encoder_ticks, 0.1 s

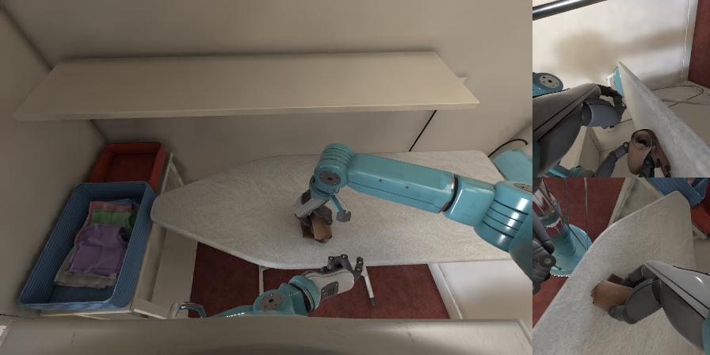R joints 54 31 -81 97 58 -78 -15, 370 -145 919, -9 -52 -85, 15 84 -53, 18, tips 15 27 124, 21 60 126, 4 60 125. L joints 4 7 -72 97 -40 -28 -17, 282 -159 938, 84 -20 -50, 15 98 -14, 0, tips 32 -78 94, 29 -110 121, 5 -40 64. Torso joints 455. Base. Head 0 54. Camera 101 0 1502, 58 0 -81, 0 -100 0
2660,2403,1131,3151,2704,1162,1878,18,15,27,124,21,60,126,4,60,125,2098,2124,1228,3155,1588,1729,1860,0,32,-78,94,29,-110,121,5,-40,64,455,0,0,2048,2047,2667

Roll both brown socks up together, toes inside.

2652,2421,1141,3165,2711,1188,1863,15,15,29,124,21,59,125,4,61,125,2098,2124,1227,3155,1587,1728,1860,0,32,-78,94,29,-110,122,5,-40,65,456,0,0,2048,2047,2667
